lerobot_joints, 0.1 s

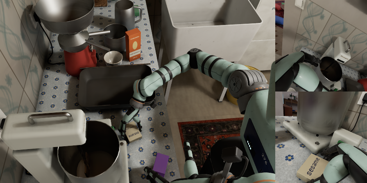R joints 29 66 -25 107 102 -52 27, 502 -226 17, -15 49 -86, 93 36 4, 65, tips 13 3 105, 17 86 105, 4 74 106. L joints 104 72 -32 122 -119 98 -70, 443 84 463, 20 -89 -40, -85 -37 39, 81, tips 13 10 103, 18 -89 104, 3 -89 105. Torso joints 182. Camera 525 281 950, -6 -62 -79, -100 9 0
{"right_j1.pos": 29.2, "right_j2.pos": 66.5, "right_j3.pos": -25.3, "right_j4.pos": 106.9, "right_j5.pos": 101.9, "right_j6.pos": -51.5, "right_j7.pos": 27.0, "right_grip.pos": 80, "right_thumb_x.pos": 12.8, "right_thumb_y.pos": 2.8, "right_thumb_z.pos": 104.9, "right_index_x.pos": 17.4, "right_index_y.pos": 86.0, "right_index_z.pos": 105.3, "right_middle_x.pos": 3.5, "right_middle_y.pos": 73.9, "right_middle_z.pos": 105.5, "left_j1.pos": 103.8, "left_j2.pos": 72.5, "left_j3.pos": -31.7, "left_j4.pos": 122.1, "left_j5.pos": -119.1, "left_j6.pos": 97.9, "left_j7.pos": -69.8, "left_grip.pos": 100, "left_thumb_x.pos": 12.7, "left_thumb_y.pos": 10.3, "left_thumb_z.pos": 103.3, "left_index_x.pos": 17.8, "left_index_y.pos": -89.0, "left_index_z.pos": 104.3, "left_middle_x.pos": 3.4, "left_middle_y.pos": -89.4, "left_middle_z.pos": 105.3, "t1.pos": 182.1}

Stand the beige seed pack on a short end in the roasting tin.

{"right_j1.pos": 29.2, "right_j2.pos": 66.5, "right_j3.pos": -25.3, "right_j4.pos": 106.9, "right_j5.pos": 101.9, "right_j6.pos": -51.5, "right_j7.pos": 27.0, "right_grip.pos": 81, "right_thumb_x.pos": 12.8, "right_thumb_y.pos": 0.8, "right_thumb_z.pos": 104.9, "right_index_x.pos": 17.3, "right_index_y.pos": 87.4, "right_index_z.pos": 105.0, "right_middle_x.pos": 3.5, "right_middle_y.pos": 73.9, "right_middle_z.pos": 104.5, "left_j1.pos": 103.9, "left_j2.pos": 72.5, "left_j3.pos": -31.7, "left_j4.pos": 122.1, "left_j5.pos": -119.1, "left_j6.pos": 97.9, "left_j7.pos": -69.8, "left_grip.pos": 100, "left_thumb_x.pos": 12.7, "left_thumb_y.pos": 10.2, "left_thumb_z.pos": 103.3, "left_index_x.pos": 17.8, "left_index_y.pos": -89.0, "left_index_z.pos": 104.3, "left_middle_x.pos": 3.4, "left_middle_y.pos": -89.4, "left_middle_z.pos": 105.3, "t1.pos": 182.1}
